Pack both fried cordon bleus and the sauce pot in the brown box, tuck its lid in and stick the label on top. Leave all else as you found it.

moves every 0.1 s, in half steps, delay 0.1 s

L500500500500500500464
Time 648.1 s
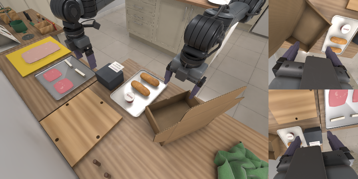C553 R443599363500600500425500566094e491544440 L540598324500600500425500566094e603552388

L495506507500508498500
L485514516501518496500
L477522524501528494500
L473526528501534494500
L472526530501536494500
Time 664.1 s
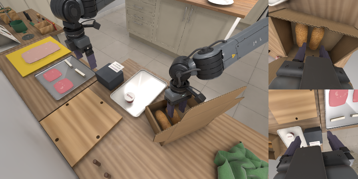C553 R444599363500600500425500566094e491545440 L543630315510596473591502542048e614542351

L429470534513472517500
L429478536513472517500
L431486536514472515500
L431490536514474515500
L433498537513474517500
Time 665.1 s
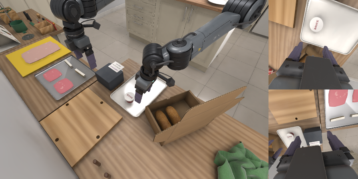C553 R443599363500600500425500566094e491545440 L505624335487599501554507584072e591550371

L445514533516472515500
L448512531514474515500
L455510525512480514500
L468508519510484510500
L482504509
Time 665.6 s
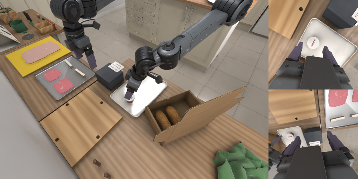C553 R443599363500600500425500566094e491545440 L493628343473596508534501594072e583549377

L493500505502498502500
hold
hold
L500522498
L500542498
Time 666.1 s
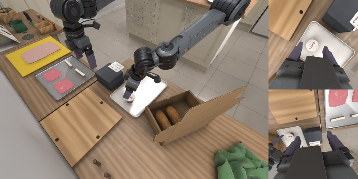C553 R443599363500600500425500566094e491545440 L490629344470595510530500595072e582549378

L500554500
L500556502
L500546500
L500534500
L500518500
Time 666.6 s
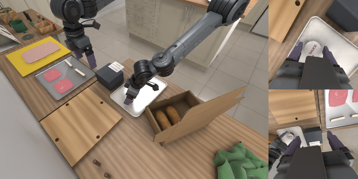C553 R443599363500600500425500566094e491545440 L490642344471595510530500595072e577547373

hold
hold
L500500500500500500481
hold
hold
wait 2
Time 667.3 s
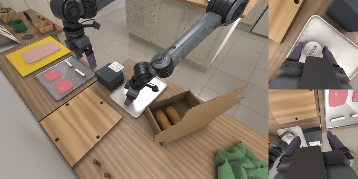C553 R443599363500600500425500566094e491545440 L490644344471595510531500595064e576546372

L500500500500500500497
hold
hold
L509476497500496500500
L524450492500492500500
L549442486502486502500
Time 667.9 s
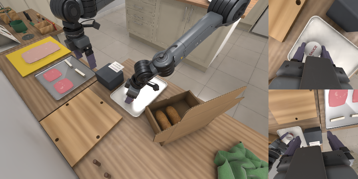C553 R443599363500600500425500566094e491545440 L491640344470595509529500596054e578547373

L570440482504480503500
L583444476504476501500
L586448475502476500500
L588452473500476500500e546504563
L590458471500474500500
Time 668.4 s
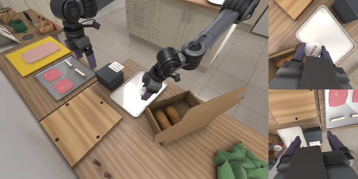C553 R443599363500600500425500566094e491545440 L509626338468594505512498599054e596552386

L593470470502474500500
L595480466500474498500
L598492465500472498500
L598502463500472498500
L596508462498472498500
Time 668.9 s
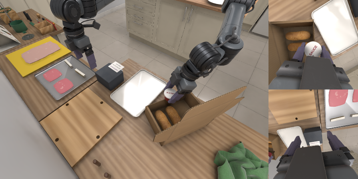C553 R443599363500600500425500566094e491544440 L535618330468595497486498599054e603551400

L592510462498472498500
L579510467498476498500
L559508476498482498500
L533504488498490498500
hold
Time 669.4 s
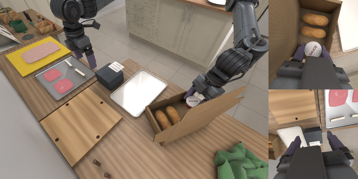C553 R443599363500600500425500566094e491544440 L559621320471595489463500593054e608551404

hold
L500500500
L500504500
L498532500
L498562502
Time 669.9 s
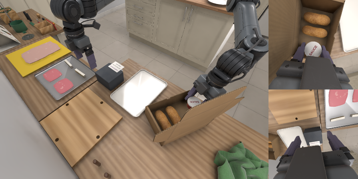C553 R443599363500600500425500566094e491544440 L559622320472595488463500593054e609551404

L502582500
L502586500
L500568500e500502480
L500544500500500502512
L500522502
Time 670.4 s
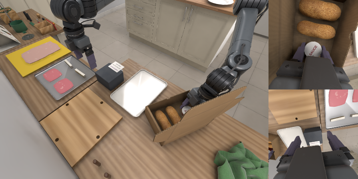C553 R443599363500600500425500566094e491544440 L559642320471595489463500593054e614551397

hold
hold
hold
L500500500
hold
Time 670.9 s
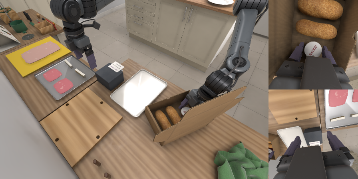C553 R443599363500600500425500566094e491544440 L559644320471595489463500593066e613551396

hold
L500470500
R500500500500500500478 L500440500
R503500494497496506500 L500434500498498498500
R506500491492492511500 L500442500498496498500
R513500486487488516500 L500460500498494500500
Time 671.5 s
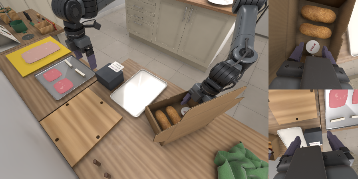C553 R444599362497600498423499564094e491545441 L559632320472595487462501592066e614551400

R516500480484482522500 L500478500496492499500
R518500477482480523500 L498486500496490497500
R518500477482480521500 L496486497496490497500
R519500475482478519500 L496482499494488499500
R519498473480476519500 L496480501492486499500
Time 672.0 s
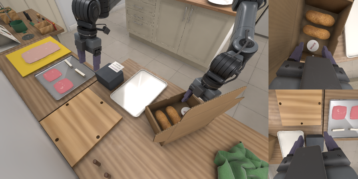C553 R448599357481597483415493553072e492548450 L559627320474595483455504589066e615550404

R521498475481474517500 L491474503490484498500
R523496476481474515500 L489470502490482498506
R523494474483474513500 L487462504488478500500
R523492474484472511500 L487456506486476501500
R525492476484470509500 L484450509485476503500
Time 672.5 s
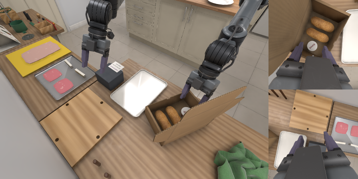C553 R454598350473588461407486533072e491549459 L556619321479593470441512580069e623548406

R526492478484468507500 L480446511485476505500
R526488480485468503500 L479446513484476509500e529494475
R526486480487468502500 L480446511484480511500e517498483
R526488480490466500500 L481450513484484511500
R524488480490466498500 L481454513485486514500
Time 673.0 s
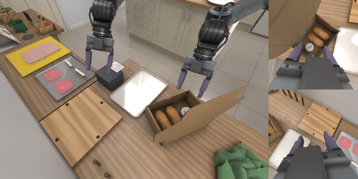C553 R462595343485580442401483503072e493550462 L550603324481585452423518562072e632546401

R524488480491466496500 L482456511487490514500
R525490484493466495500 L484460511487492514500
R522490488495472495500 L486470510490496512500
R516492491497480495500 L489478506492498509500
R509496494498488498500 L493488503495498505500
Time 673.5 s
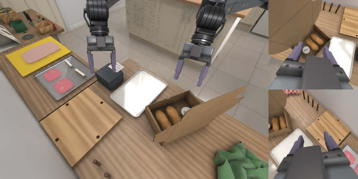C553 R468592339506576435404486475072e493550457 L546592327475577441417514554072e633545403

hold
hold
hold
L500500500 B500500501
B502499508
B506498520
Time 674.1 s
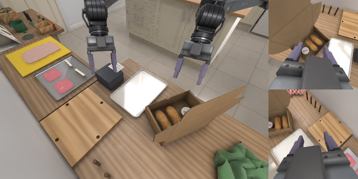C553 R469591338508575435405486472072e492549456 L546591328474575439416514553072e633545404

B511497535
B514496548
B517495559
B520494566
B521494570
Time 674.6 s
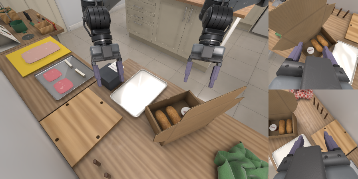C553 R479591322518575437410486458072e485549442 L556591323483575436409514540072e632545411

B521494571
B521494569
B519495564
B516495556
B513496545
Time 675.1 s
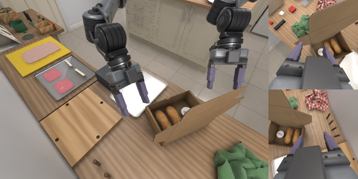C553 R500591299532575443423486438072e477549414 L575591318499575434402514518072e627545423

B509497532
B505499518
R500500502
hold
hold
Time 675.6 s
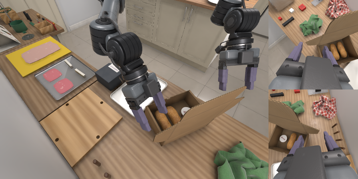C553 R514591289539575447431486429072e476549403 L586591318507575435401514505072e624545427

hold
hold
R515522482 L507522483
R532542469500498500500 L510542467500498500500
R537538472 L504538464
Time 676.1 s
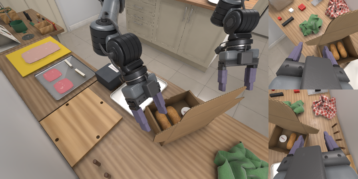C553 R514593288539575447431486429072e477549402 L586593317507575435401514505072e624546426

R526528488 L490528476
R513518508 L485516495
R505504517 L486506510
R499502526502504500500 L484502522502496502500
R499502530502506498500 L481502525502494502500
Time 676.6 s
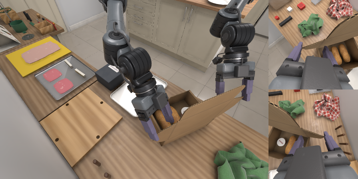C553 R520600286539575447431486429073e478548399 L585600312508575435401514503073e622547423

R502500523 L485502518e505500497
L489500506e528500479
Le535500472
R508500514502502498460 L487500504499498504500
R507500530503508494460 L475500516501490508500
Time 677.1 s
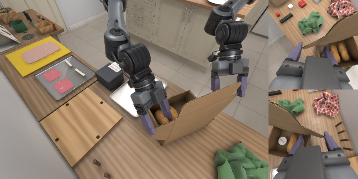C553 R519600289538576447429487431073e478550404 L583600315510576435401514500074e624547420

R507500538505514495460 L463500524501486508500
R510500534505516495500 L460502519499484508500
R510502526505518495500 L461502511499482508500
R510504524505518495460 L464502508501482506500
R512502524503518494464 L464502506501482506500
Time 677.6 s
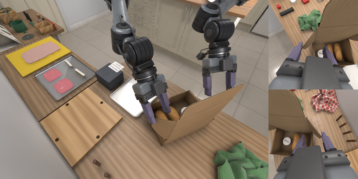C553 R519600296533576444420491440057e480551413 L577600319515576436401508487073e613549422

R512502522503520494500 L463502504499480506500
R513502521505520495500 L464500500499480508500
R515502519505520493500 L465500494498480510500
R517504517504518491500 L469502492496480509500
R515506519501518492500 L468504496497484508500
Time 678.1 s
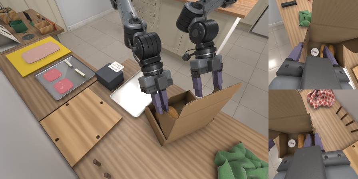C553 R522600301527577442410498456014e484552421 L568601320521577439405502469073e597550420

R509510520499512494500 L475508504495488503500
R500516522497504495500 L483514513494494501500
R491526527493500495500 L485524526490500498500
R488536532487500494500 L486536534487502496500
R488542534483500495485 L488544534485502493500
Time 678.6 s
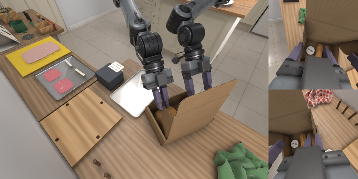C553 R524604307526574437406504466014e484552428 L561604322526573437409496459073e592549420

R486546532483498495500 L488546530485502493500
R487546526485498495500 L491544527485502491500
R487540518484498497500 L494540521487502492500
R486534510486498498500 L497534516489502492500e500502490
R487528506488498498500 L500530512491504494500e503504484
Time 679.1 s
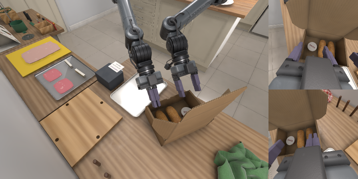C553 R520615315529563428407503464005e480551437 L558615330529563428408498460072e591548423

R487520502490498500500 L506522511493504493500e507504493
R491516503494498501500 L515512517495508491500e515502505
R494510501 L531498530498514487500e547500523
R498504500 L553484546501522484500
R502502500500500500500 L565478548502528480500
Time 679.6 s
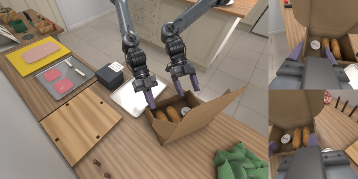C553 R517621316531556423407500462000e478551437 L561620335529555422406503467072e597548423

L565476534502532480500
L561476513502532480500
L557478498502532478500
L551480485500532478500
L547482474500530480500
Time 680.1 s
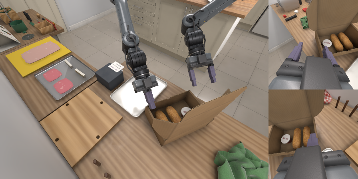C553 R517622316531556423407500462000e478551436 L578614342516552416403523496072e626544429

L542484461502530480500
L535488449502532478500
L529490438502532478500
L520494432502530480500e556482437
L511496427502530480522e547484431
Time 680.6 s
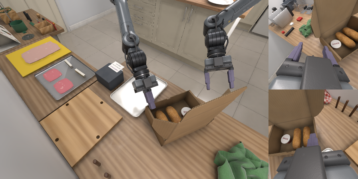C553 R517622316531556423407500462000e478551436 L588610333502552414411540522072e647539419

L505500424502532478500
L498504422502532478500
L488506421502532480500
L476510420502532480500
L467514423502530480500
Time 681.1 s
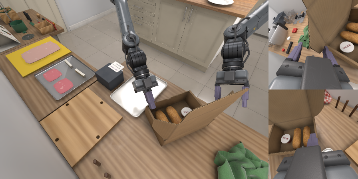C553 R517622316531556423407500463000e478551436 L589610310486554417434557548081e656536401

L454520429502530478500
L441526435502532478500
L431530443502530480500
L428530451501526482500
L430528469497520483500
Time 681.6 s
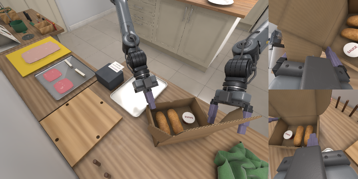C553 R517622316531556423407500463000e478551436 L576615291474559423463567564094e649539384

L437522487490510488500
R497500504500500500528 L453516500489502494500
R498500502
L487506504
hold
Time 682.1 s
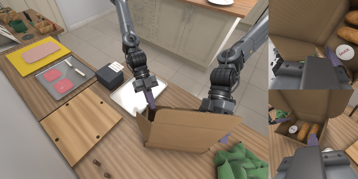C553 R517622316531556423407500463000e478551437 L564619286473555421474575561094e637543379

hold
hold
hold
hold
R496490513
R488474534
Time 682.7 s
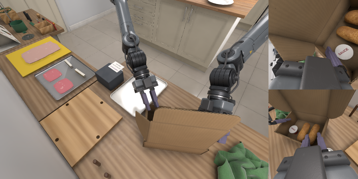C553 R517622316531556423407500463028e478551436 L563619286473556422475574562094e637543379

R486458556502500500500
R492444570504500501500
R499436575506500503500
R501434575506500503500
R513430561508500503500e503472565
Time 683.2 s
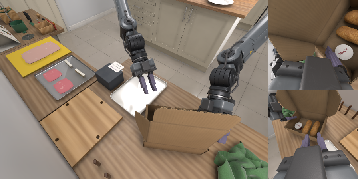C553 R515609331530559425407500463028e474546454 L563619286473556422474574562094e637543379

R529426540511500504500e521484542
R551426511515500507500
R562434485517500507500
R571446466517500507500
R576462463519500507500
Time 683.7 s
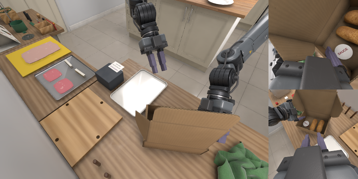C553 R525590339527568432407500462028e481544461 L563619286473556422474574562094e637544379

R571486468517500507500
R557514474513500506500
R535522484509500504500
R515512495
hold
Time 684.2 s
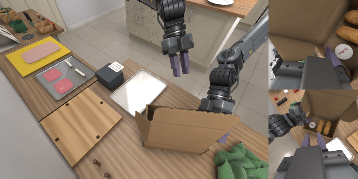C553 R542588331523578442407500462028e494550444 L563619286473556422474574562094e637544379

hold
hold
L509478520
R496500499500500500540 L517458540500500498478e548480517
R486500501500502502540 L524448549504498499500
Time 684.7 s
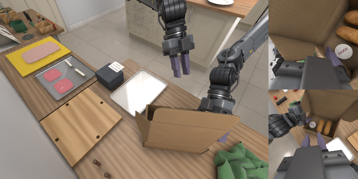C553 R542588331523579443407500462028e494550444 L564618288473556422474574562094e639543380

R467502504497504506540 L520446546510494502500
R450502507495506507540 L507458542519490505500
R439504510495510507529 L494472535527488511500
R438504507495510507500 L485476530528486515500
R444504508497510506500 L483474529525486517500
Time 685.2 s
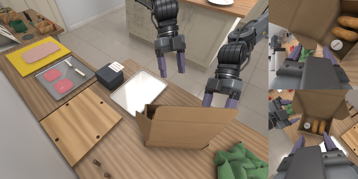C553 R532588332517578439406495467072e488549447 L567606300476566429467564570072e650538385

R444504508497512506500 L485472528525486519500
R439504510497514506500 L490470525522488522500
R437504511497516506500 L495468519520488524500
R433504510497518504500 L499470516520486524500
R429504512497520504500 L504468513518486526500
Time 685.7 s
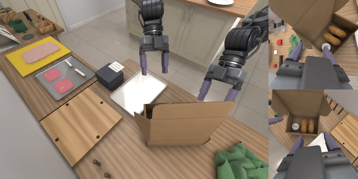C553 R515589335505576436403489479072e482547453 L564598307471576442448538576072e653537389

R430504514497520504500 L506470511515488527500
R443502512500518502500 L508476510514490523500
R456500508500516502500 L505482505511492518500
R475500504 L502490502
R493502503
